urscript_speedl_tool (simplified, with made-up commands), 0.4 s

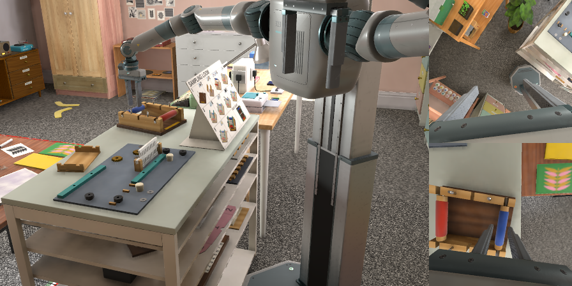R -393 602 1981, 0 100 0, -87 0 49, 42. L 182 202 840, 0 100 0, -45 0 89, 128. Base. Camera 698, -1 38 92, 100 2 0

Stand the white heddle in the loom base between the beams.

right: speedl(in_tool([0.157, -0.150, -0.054, -0.01, 0.00, -0.07]), a=5)
right: rq_move(172)
left: speedl(in_tool([0.000, 0.000, 0.000, 0.00, 0.00, 0.00]), a=5)
left: rq_move(0)
set_base([0.000, 0.000, 0.000])
